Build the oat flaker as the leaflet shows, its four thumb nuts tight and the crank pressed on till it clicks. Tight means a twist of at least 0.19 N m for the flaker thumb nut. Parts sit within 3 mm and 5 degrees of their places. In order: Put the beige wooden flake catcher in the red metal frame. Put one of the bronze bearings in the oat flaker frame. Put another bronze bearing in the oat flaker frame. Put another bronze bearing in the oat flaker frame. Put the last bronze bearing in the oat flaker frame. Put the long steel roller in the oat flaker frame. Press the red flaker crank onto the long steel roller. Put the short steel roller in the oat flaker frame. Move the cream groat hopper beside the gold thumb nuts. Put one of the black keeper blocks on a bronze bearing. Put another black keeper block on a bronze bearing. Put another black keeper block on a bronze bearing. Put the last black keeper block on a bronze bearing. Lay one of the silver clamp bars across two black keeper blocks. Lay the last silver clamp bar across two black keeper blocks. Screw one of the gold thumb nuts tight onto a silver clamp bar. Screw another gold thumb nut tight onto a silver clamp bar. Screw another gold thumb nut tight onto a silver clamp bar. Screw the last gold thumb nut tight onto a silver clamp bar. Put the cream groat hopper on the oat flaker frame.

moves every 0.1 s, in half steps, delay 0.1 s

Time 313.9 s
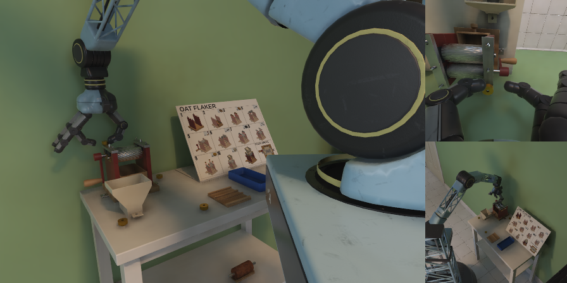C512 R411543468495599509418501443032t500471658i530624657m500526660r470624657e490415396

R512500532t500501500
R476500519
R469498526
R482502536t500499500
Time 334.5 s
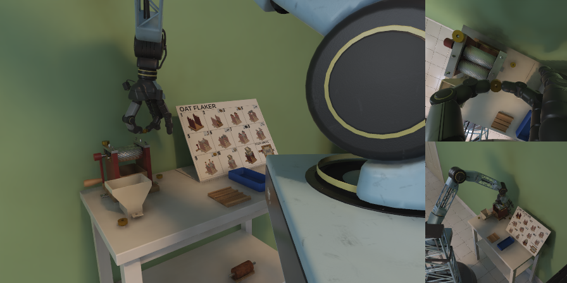C512 R437535483484598511559501580019t500477658i530596676m500520660r470595676e482409381

R471522529501514502500
R488522512501506502500
R498510504
R500502500
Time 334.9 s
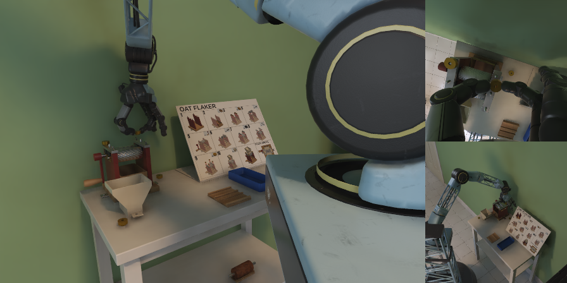C512 R433539487484598512565501576019t500477658i530596676m500520660r470595676e478414384

R500500500
hold
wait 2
R492504507
R485506514
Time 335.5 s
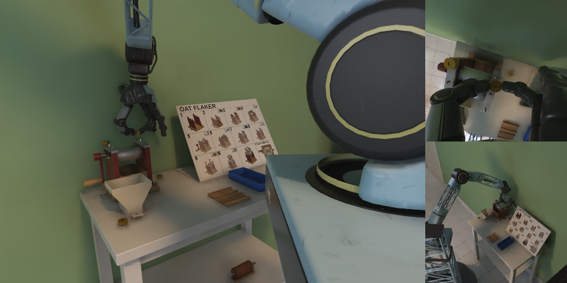C512 R433539488484598513565501576019t500477658i530596676m500520660r470595676e477415384

R487506510
hold
R502498499
hold
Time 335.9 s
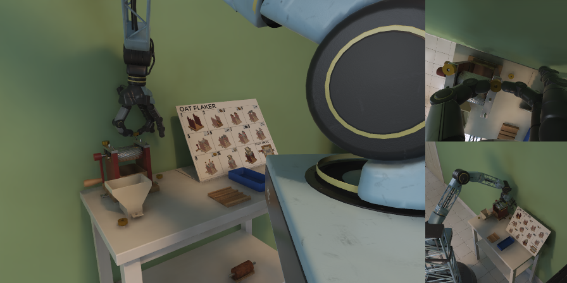C512 R431540489484598513565500576019t500477658i530596676m500520660r470595676e476416385

hold
R500502500
R500506500
R500508500
R500508500
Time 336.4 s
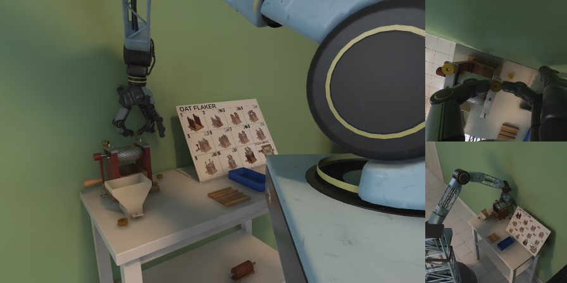C512 R431541490484598513564500576019t500477658i530596676m500520660r470595676e476417386

R502506499
R502508499
R500500500
hold
